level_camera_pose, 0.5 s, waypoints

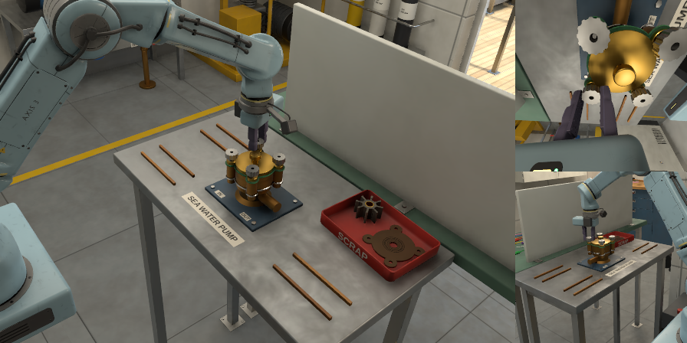R 19 600 892, 0 100 0, -55 0 -84, 25. Base. Camera 717, 3 60 80, 100 -4 0
R505650473500600500445500416025 B500500500

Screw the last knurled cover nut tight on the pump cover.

R504650474500600500417500444015
